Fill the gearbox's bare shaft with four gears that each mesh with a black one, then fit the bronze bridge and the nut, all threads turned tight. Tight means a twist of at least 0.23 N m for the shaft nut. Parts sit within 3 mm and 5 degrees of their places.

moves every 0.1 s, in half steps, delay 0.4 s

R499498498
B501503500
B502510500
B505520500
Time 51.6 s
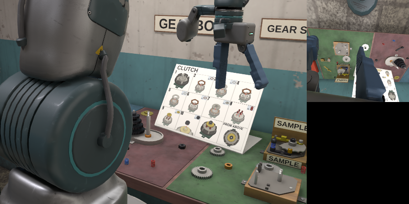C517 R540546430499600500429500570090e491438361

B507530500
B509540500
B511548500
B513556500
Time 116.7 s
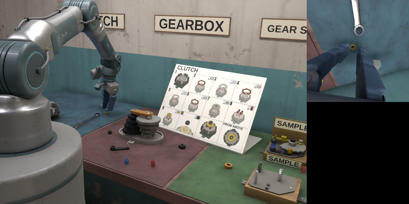C517 R441620604485597519439475575021e437506511

R499508498
hold
hold
hold
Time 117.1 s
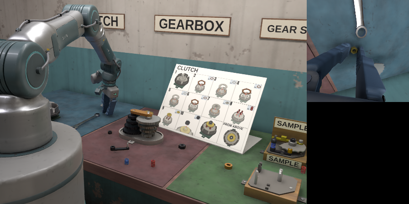C517 R441625603485597519439476575021e437510512

R501500498501500502479
hold
R501500498502500501500
hold
hold
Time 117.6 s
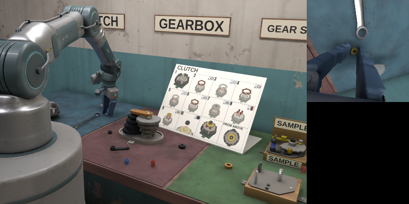C517 R441625603485597519439476575021e437511512

hold
R498492499
R499480498
R499452496500498500500
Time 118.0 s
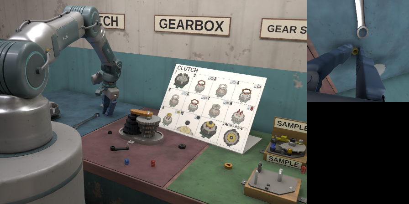C517 R441625603484597519439475575015e437510512

R503426490500492500500
R509408478500474500500
R518402461500456500500
R529400446499436502500
R537406434498420501500
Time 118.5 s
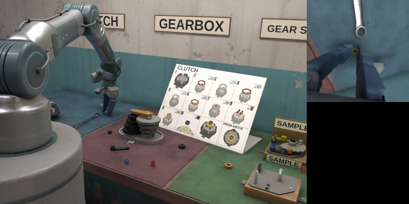C517 R441622603484597520439475575015e437507511

R539426426498412501500
R539450426498410501500
R541474427498410501500
R543490425498410499500
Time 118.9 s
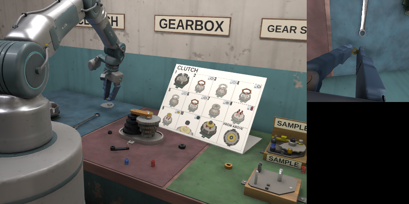C517 R445600596478597514416474548015e441490504

R546498424498410499500
R546498424496410499500
R547498426496410499500
R549500427496410499500
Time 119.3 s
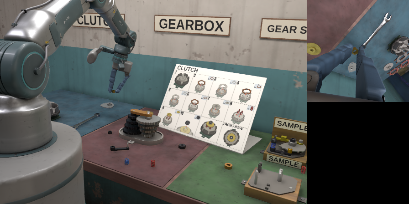C517 R453592581474596498404474489015e446486500

R551498428496410499500
R550498429496410499500
R550498431498410499500
R550498431498410499500
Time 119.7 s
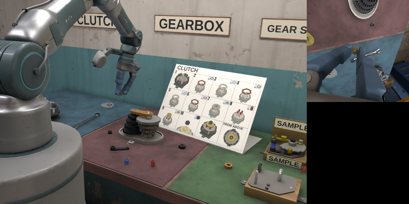C517 R463592567480596483429473435015e449483498

R550498431497410497500
R551498436497410497500
R550498438499410498500
R550498438499412498500
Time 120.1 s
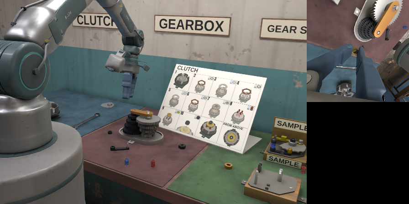C517 R473592553494596474482473405015e449477494

R550496438499412498500
R547496441499414498500
R543496448499420498500
R534496456501432498500
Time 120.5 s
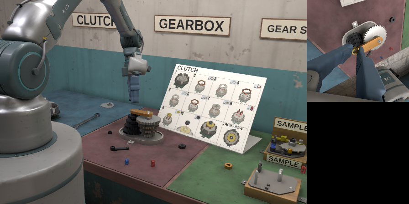C517 R483592541511596475542472414015e448468487

R522496469501454498500
R512498481501476498500
hold
R501498496
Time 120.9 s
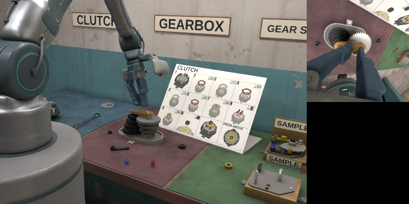C517 R492592530525596485583471452015e449460478

R499496498500500500500
hold
hold
R501498498
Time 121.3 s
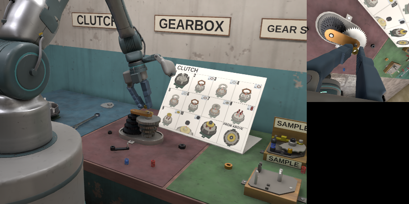C517 R495592527527596490589471466015e449458476

hold
hold
hold
R504500499
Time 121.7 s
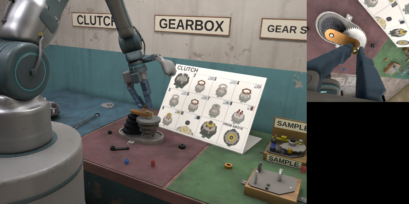C517 R495592527527596490589471466015e449458476

R508504500
R512510502
R512514502501500498500
R508514500
R502510499
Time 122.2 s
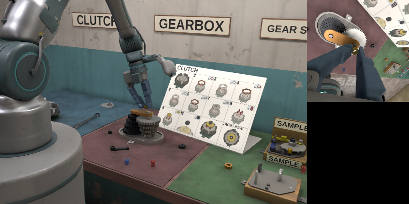C517 R496592527527596489589471466015e450459477

R499506498
R499506498
R499508498
R499510498
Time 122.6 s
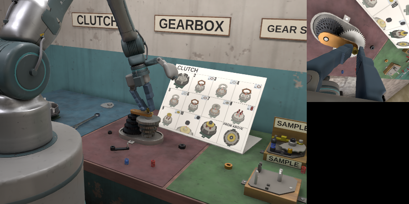C517 R497595528528595489589470466015e451461478

R499512498
hold
hold
R499510498
R498506499
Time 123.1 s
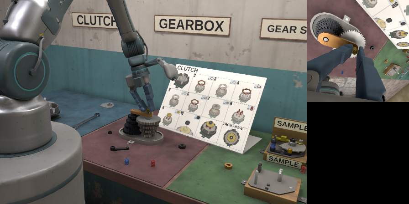C517 R497595528528595490589470466015e452461479

hold
R496506499
hold
R497506497
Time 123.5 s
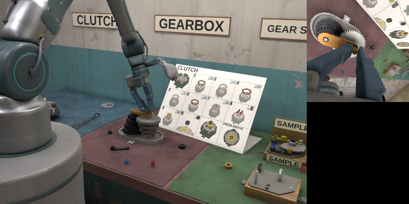C517 R497595528528595490589470466015e452462479

hold
R497506495
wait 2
R499506496
hold
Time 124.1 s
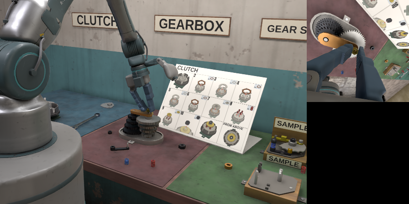C517 R497595528528595490589470466015e452461479

R501506496
R501506498
hold
hold
R498510499
R499512498
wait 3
R499510498
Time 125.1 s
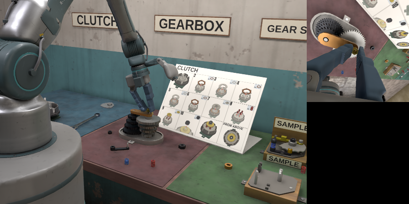C517 R497596528528595490589470466015e452462479

R498506499
R496506499
hold
R494506498
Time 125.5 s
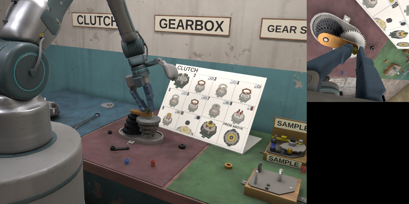C517 R497596528528595490589470466015e452462479

R495506496
R495506494
R496506493
R498506493
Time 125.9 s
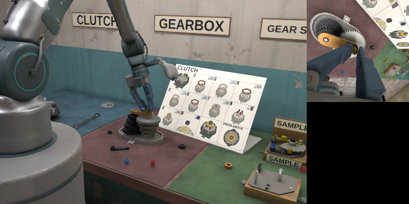C517 R497596528528595490589470466015e451461479

R498506491
R504500495
hold
R505498497
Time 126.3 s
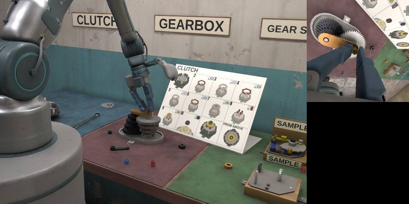C517 R497596527528595490589470466015e452462479

R504498499
hold
R504500501
R502502501
R502506501
hold
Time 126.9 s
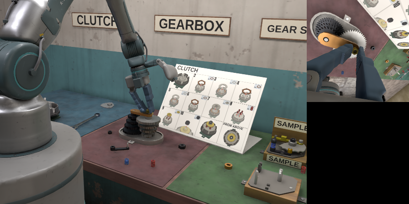C517 R497596528528595489589470466015e452462479

R502506499
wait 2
R501506498500512500500
R501506496500530500500
R498506493500562500500
R496506493500592500500
R494506492500612500500
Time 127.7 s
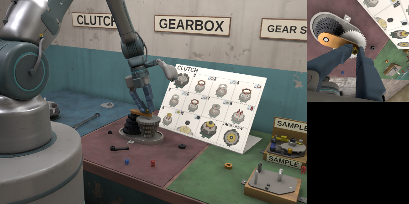C517 R497596528528595489589470466015e452462479

R492506493502620501500
R491506495502622501500
R490506497502624501500
R490506499501624498500
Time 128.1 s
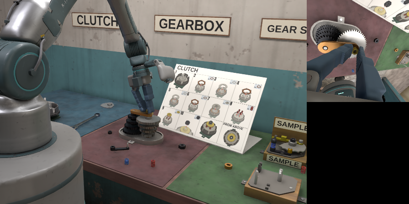C517 R496596527519595477562470428015e455467483

R489506501501624498500
R491506503502622501500
R492506506502622501500
R493506508502622501500
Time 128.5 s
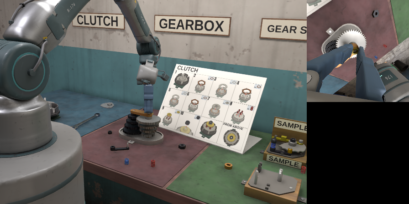C517 R494596526495595470485470406015e462472483

R495506509500624500500
R499506510500624500500
R501506511500622500500
R503506509500622500500
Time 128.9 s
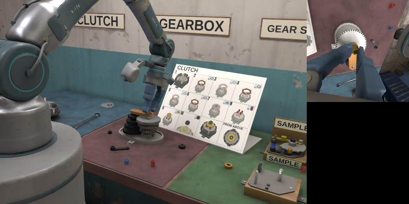C517 R492596528474595484419470450015e467471479

R505504510500624500500
R508504509500624500500
R509504505500622500500
R511504503502618501500
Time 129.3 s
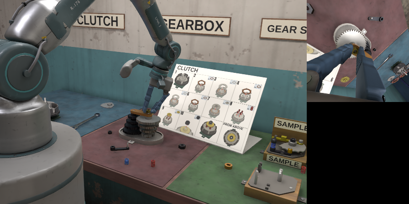C517 R492596530472595509409470529015e468465472

R510504501502612501500
R509504498500594500500
R507504498500572500500
R507504498502558501500
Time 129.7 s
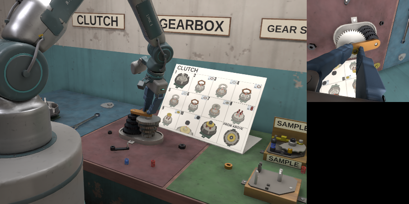C517 R494597531489595528464470588015e463459468

R505502497502554501500
R505502497502554501500
R505502497502552501500
R505502497502550501500
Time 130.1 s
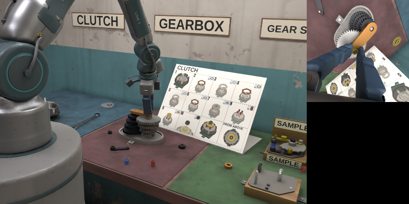C517 R495597531507596529521470593015e459457468

R503502497502548501500
R503502497502548501500
R503502497502544501500
R503502497502538501500
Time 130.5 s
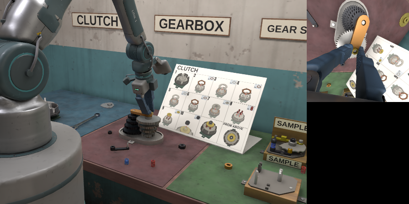C517 R496597531517595524554470579015e456456470

R502502499502524501500
hold
R500502500500502500500
hold
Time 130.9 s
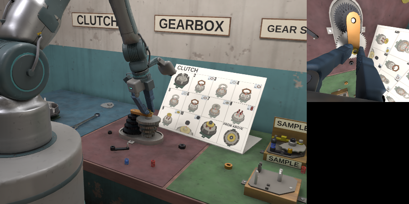C517 R497597530524595518576470558015e454457472

hold
R500502500500500500512
hold
hold
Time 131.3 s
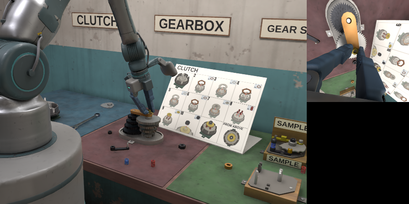C517 R497597530525595516580470552015e453457472

hold
hold
R501502498
R501498498
R500494500
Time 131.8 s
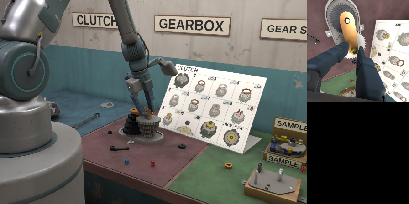C517 R497597530525595516580470552026e453457472

R502492501500498500500
R501492502500482500500
R499494504500460500500
R495494503501446498500
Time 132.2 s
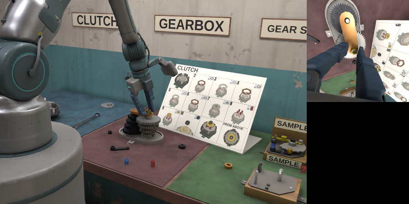C517 R497596530525596516580470552027e453457472

R496496501501444498500
R496498501500446500500
R494498500499446502500
R493498502500444500500
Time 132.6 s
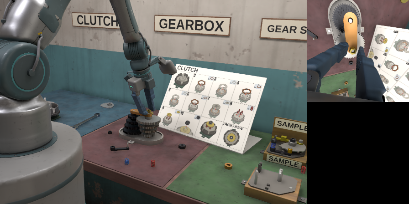C517 R497596532521596521566471570027e454456470

R491498502500436500500
R492498500500430500500
R490498499499426502500
R489498497498412499500
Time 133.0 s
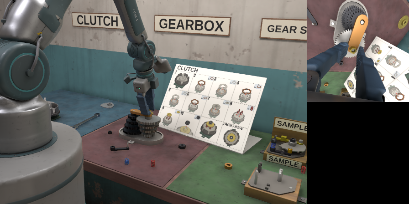C517 R496596532511596527535471589027e457456469

R487498496498394499500
R486498492498382499500
R486498490499380502500
R489498486498380499500
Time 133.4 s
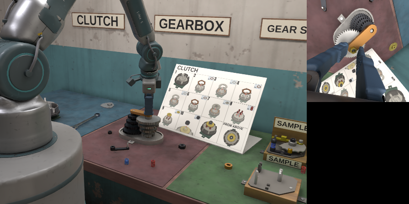C517 R494596532496596528484472595027e461458468

R492498485498382499500
R493498483498382499500
R496498484498382499500
R501498484499382498500
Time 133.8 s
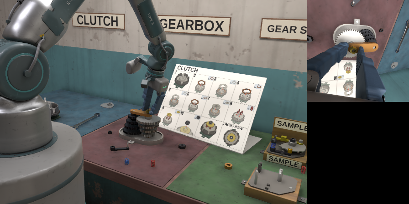C517 R492596531477596515419472551027e466463471

R505498485501382498500
R506498487500382500500
R508498488498382499500
R509498490499382498500
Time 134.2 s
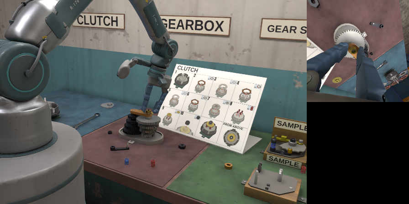C517 R491596528474596492408473473027e466468476

R512498493501382498500
R514498496501382498500
R513498498501382498500
R514496502501382498500
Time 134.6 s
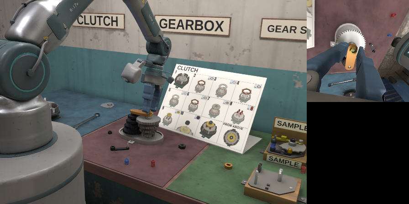C517 R493596526488596476459473413027e462469481

R513496504501384498500
R511496505500394500500
R507496506502408501494
R503500505502438501500
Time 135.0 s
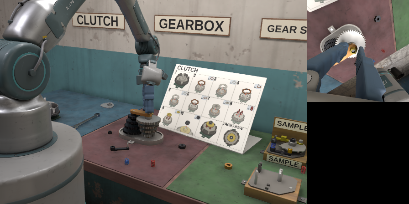C517 R496596526510597476539474411027e457466481

R498502501501468498500
R496504501
R496502501500498500479
R496500499
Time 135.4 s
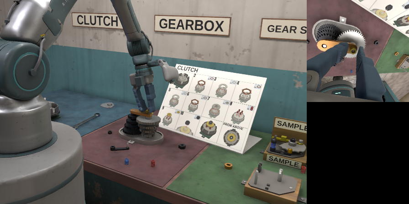C517 R498596527521597488584475453027e454462478

hold
hold
hold
hold
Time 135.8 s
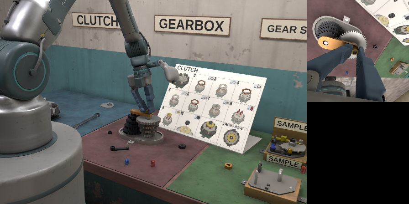C517 R497597528522597488586475457015e453462479

R499498498502512501500
R497498495502528501500
R496498493501560502500
R494500492501590502500
R492500491500610500500
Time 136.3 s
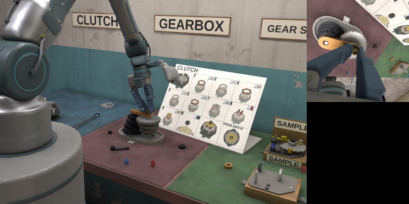C517 R497597528522597488585474454015e453462479

R490500493500616500500
R489500495502618501500
R488500498502620501500
R489500501502620501500
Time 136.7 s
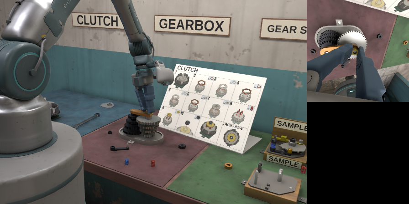C517 R496597527512597478547475415015e456466481

R489502503500620500500
R490502505500620500500
R492502506502620499500
R493502508502620499500
